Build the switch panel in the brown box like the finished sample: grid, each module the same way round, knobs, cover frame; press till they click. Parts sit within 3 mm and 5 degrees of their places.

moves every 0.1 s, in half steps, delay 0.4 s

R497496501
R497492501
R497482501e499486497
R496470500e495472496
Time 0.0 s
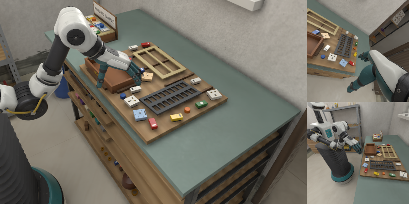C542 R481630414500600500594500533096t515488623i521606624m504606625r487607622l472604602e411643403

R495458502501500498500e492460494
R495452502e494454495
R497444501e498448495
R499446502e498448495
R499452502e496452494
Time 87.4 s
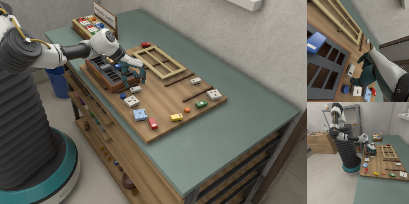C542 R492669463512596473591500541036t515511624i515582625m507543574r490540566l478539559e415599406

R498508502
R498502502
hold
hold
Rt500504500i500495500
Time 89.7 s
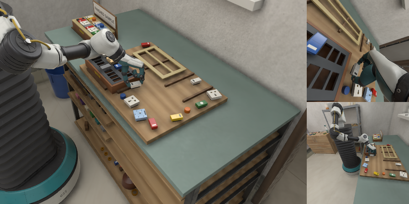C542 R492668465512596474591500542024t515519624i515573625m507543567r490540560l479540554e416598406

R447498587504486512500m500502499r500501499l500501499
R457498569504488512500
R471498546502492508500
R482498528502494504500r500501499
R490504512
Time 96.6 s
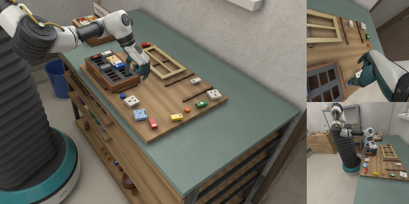C542 R494659460480598494594518470035t516512625i515581625m507543574r490541566l479539559e427590411

R528502394494564482500
R523510404494558480500
R515518430494544484500
R505526464496528490500
R498524488498512496500
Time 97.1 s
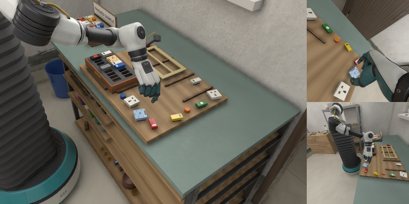C542 R506659430489599501560508420035t516512625i515581625m507543574r490541566l479539559e432578408

R496520500
R498516502
R498514502
R496510502
R496504502
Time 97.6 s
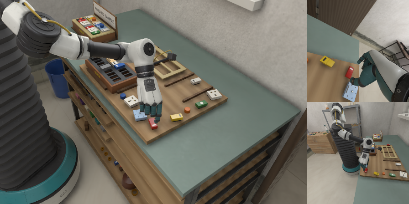C542 R510665414500600500529500404035t516512625i515581625m507543574r490541566l479539559e428590413

hold
hold
hold
hold
hold
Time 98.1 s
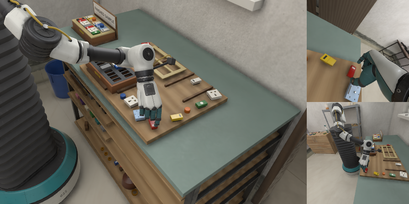C542 R510669414500600500529500404035t516512625i515581625m507543574r490541566l479539559e427595416

hold
R496494500
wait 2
R498496502500502500500
R498498502
R498508504
R498518504
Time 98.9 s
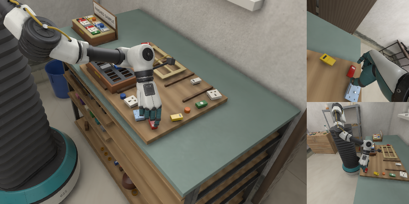C542 R510669414500600500529500404035t516512625i515581625m507543574r490541566l479539559e427595416

R498522504
R498520502
R498514502
R496508502
hold
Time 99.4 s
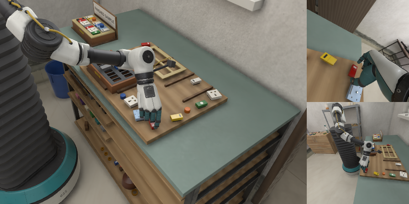C542 R510673414500600500528500404035t516512625i515581625m507543574r490541566l479539559e427598419

hold
hold
Rt499505500i500495501
hold
Ri500495500
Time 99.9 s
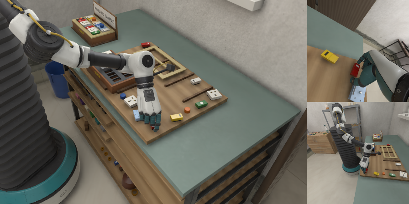C542 R510676414500600500528500404035t516512625i515581625m507543574r490541566l479539559e426601423

Rt500504500i500494500
Rt500504500i500494500
Rt500500499i500499500
Rt501507499i501493499m500500499
Rt501515497i502485496m500500497r500500497l500500498
Rt501521496i502480495
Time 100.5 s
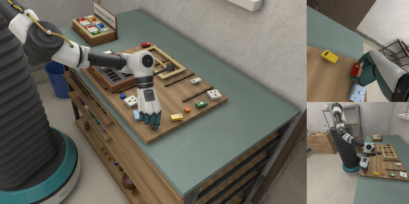C542 R510676414500600500528500404027t515517625i515575626m507543574r490541566l479539559e426601423

Rm500500497l501500497
R498482500t502522496i502480495m500500497r500500497
R498460500m500500497l501501498
R498444500m500500497r500500497l500500498
R496444500
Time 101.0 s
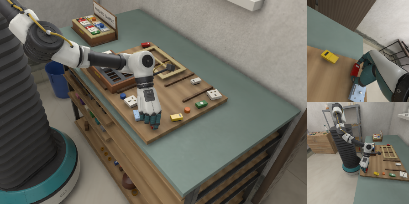C542 R510676414500600500528500404025t515518624i515572625m507543571r490541563l479539557e426601423

R496458500m500500497r499500497l500500498
R498478502
Rt501521495m500500497r500501498l500501498
hold
hold
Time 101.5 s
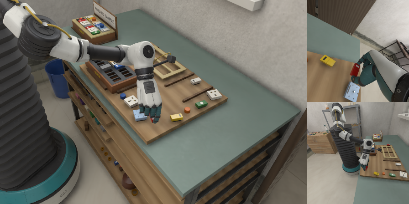C542 R510666414500600500528500404025t515518624i515572625m507543567r491540560l479539554e428593415

Rm500501499r499501499l500501499
B498499502
B496497504
Rm500501500r500501499l500501499 B494495506
B492493508
B490491510
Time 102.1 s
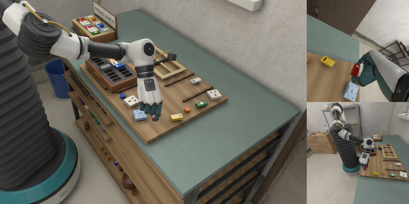C542 R510665414500600500528500404025t515518624i515572625m507544563r490541557l479541552e429591413

B488490511
B487489513
B485487516
B483486518
B481484519
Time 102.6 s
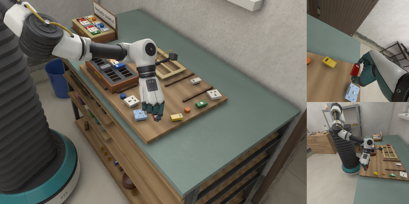C542 R513665414500600500531500405025t515518624i515572625m507545563r490543556l478542551e431591411

B480483520
B478481522
B476480524
B475479525
B474478526
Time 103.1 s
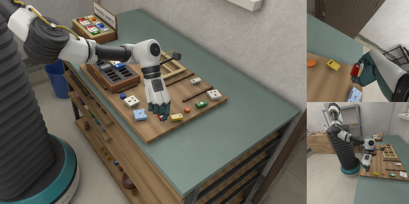C542 R517665414500600500536500407025t515518624i515572625m507545563r490543556l478542551e436591406

B473476528
B472475529
B471475530
B469474531
B468473532
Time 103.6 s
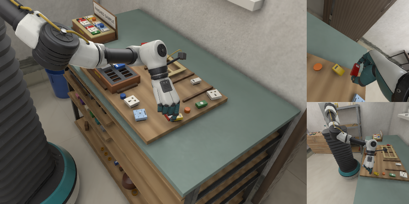C542 R525665414500600500545500411025t515518624i515572625m507545563r490543556l478542551e444591399

B468472532
B468472533
B467471534
B467471534
B468471533
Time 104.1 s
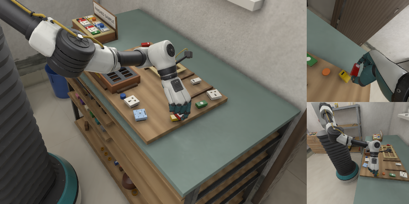C542 R534665416500600500555500416025t515518624i515572625m507545563r490543556l478542551e456591391

B467471534
B466471534
B467472534
B468472533
B468472533
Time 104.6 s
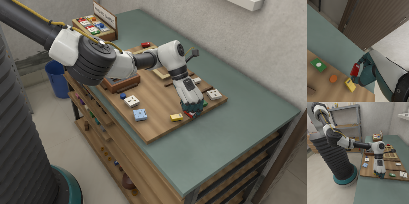C542 R544665419500600500565500424025t515518624i515572625m507545563r490543556l478542551e470591385

Rt500521496r500501500 B468472533
B468472532
B469473532
B470474531
B470474530
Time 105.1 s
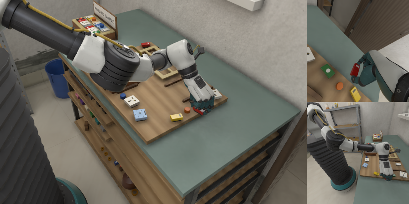C542 R554665423500600500574500433025t515518624i515572625m507545563r490543556l478542551e485591379

B471475529
B473477528
B474478526
B475478525
B477480524
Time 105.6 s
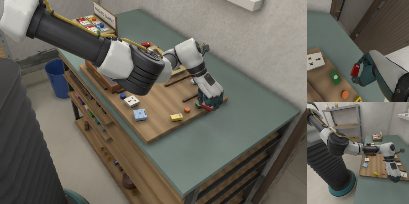C542 R562665428500600500582500443025t513518624i515572625m507545563r490543556l478542551e499591376

B478481523
B479483521
B481484519
B483485517
Rt503521496 B485487515
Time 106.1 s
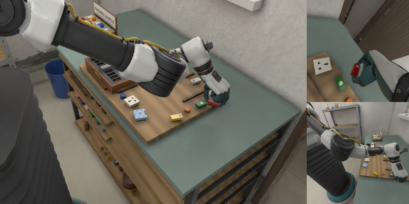C542 R569665433500600500587500451025t513518624i515572625m507545563r490543556l478542551e511591375

B486489514
B488490512
B491492510
B492494508
B494495506
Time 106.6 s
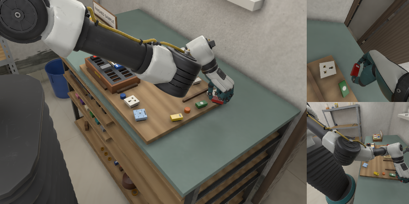C542 R573665437500600500591500457025t513518624i515572625m507545563r490543556l478542551e520591375

B496496504
hold
hold
hold
hold
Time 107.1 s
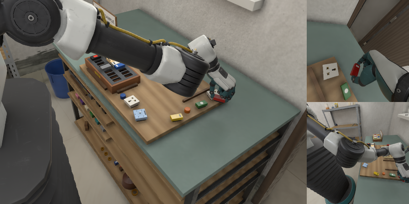C542 R575665439500600500592500461025t514518624i515572625m507545563r490543556l478542551e524591375

hold
hold
R491482502500498500500
R477468507498494501500
R440466522493482504500
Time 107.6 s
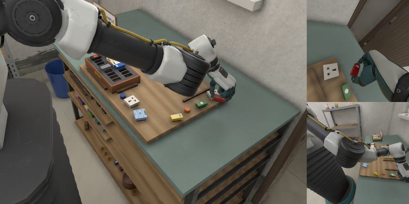C542 R575665439500600500592500461025t514518624i515572625m507545563r490543556l478542551e524591375

R403474537488468508500
R385484547485456507500
R384492548485446507500
R391498545485440504500
R400498543487436503500
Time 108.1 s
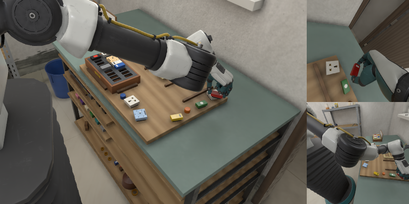C542 R570661442499600498594501467025t514518624i515572625m507545563r490543556l478542551e527586375

R406498538488434502500
R412498535491434502500
R417498531494430500500
R418498530497426500500
R423500526497426503500
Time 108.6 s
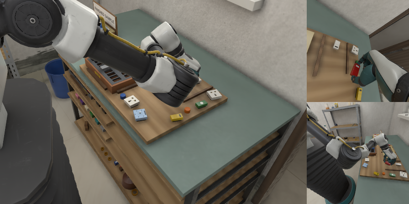C542 R540659453499599483598504517025t514518624i515572625m507545563r490543556l478542551e518600376

R425498526498424504500
R430498525500426506500
R434498524501428507500
R442498521501432507500
R447498518501434507500
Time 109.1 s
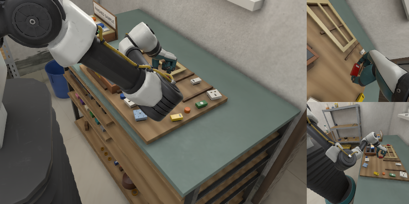C542 R519659462511597481567507574025t514518624i515572625m507545563r490543556l478542551e510609373

R453498516499440508500
R456498513498446507500
R460496515498450507500
R465498514498452507500
R466498513497454505500
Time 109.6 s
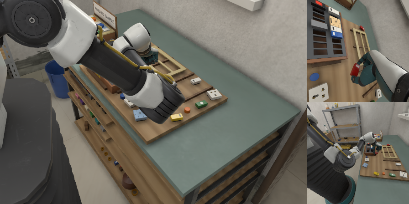C542 R502659469517598490507509599025t514518624i515572625m507545563r490543556l478542551e512608371

R468498512497456505500
R468496512497456505500
R469496510495456504500
R469496510495456504500
R469498510495454504500
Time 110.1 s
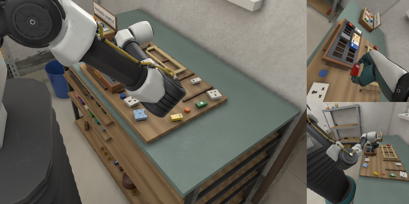C542 R492659473515599496460510591025t514518624i515572625m507545563r490543556l478542551e512607375

R469498510494454502500
R468496512494452502500
R468496512494450502500
R466496513493448501500
R466496513493448501500
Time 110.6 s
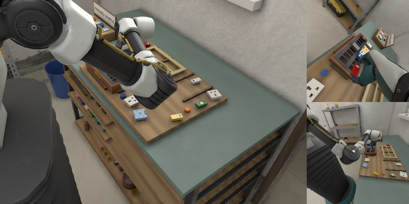C542 R484659476512599497426511566025t514518624i515572625m507545563r490543556l478542551e506609384

R465496511494448500500
R467496510494446500500
R468496512494446500500
R469496510496446498500
R468496509496446495500
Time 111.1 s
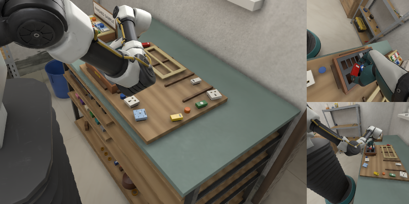C542 R475659480512599497404512525025t514518624i515572625m507545563r490543556l478542551e492611399

R468496509496448495500
R472494508497452497500
R477494504497460497500
R481494503497468497500
R487496500499478498500
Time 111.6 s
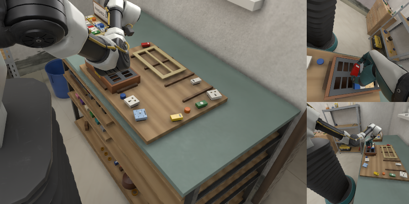C542 R467659483514599499404513474025t514518624i515572625m507545563r490543556l478542551e474606415

R492498499499488498500
R496502498
R497508497502498499500
R500510497
R500506497
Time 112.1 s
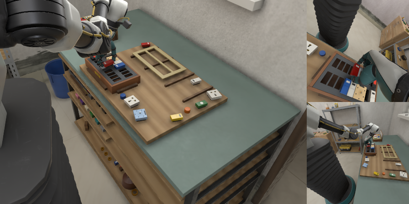C542 R461659485516599502419514443025t514518624i515572625m507545563r490543556l478542551e462599424

hold
R497496497t501521495
hold
hold
hold
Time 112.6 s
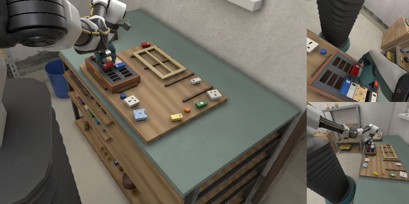C542 R461662485516599502420514441025t514518624i515572625m507545563r490543556l478542551e460597425

hold
R499496496
R500496494
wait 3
R497498497
hold
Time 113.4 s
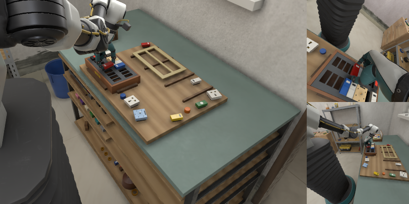C542 R461662485516599502420514441025t514518624i515572625m507545563r490543556l478542551e460598425

hold
hold
R499496496
hold
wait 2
R498498494500502500500
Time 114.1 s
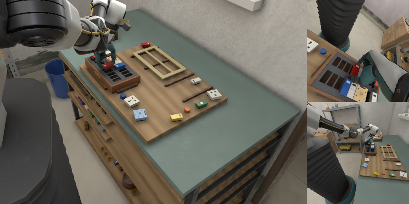C542 R461662485516599502420514441025t514518624i515572625m507545563r490543556l478542551e460598425

R496500493
R499502493
R499502496
R497504497
R497504497
R497502500500500500500
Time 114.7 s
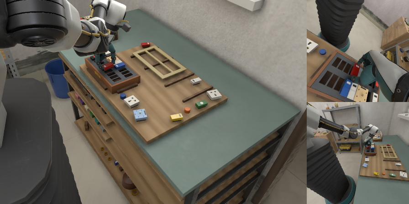C542 R461663485516599502420514442025t514518624i515572625m507545563r490543556l478542551e460599425

R497500500
R496498498
R497500497
R499500496503500500500
R499500493504500502500
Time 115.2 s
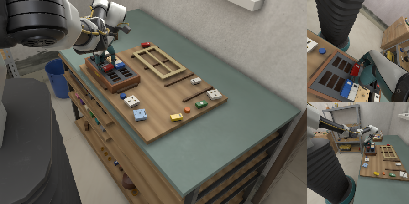C542 R461665485516599502420514442025t514518624i515572625m507545563r490543556l478542551e460597425

R499502493507500505500
R500500494508500506500
R500498494
hold
hold
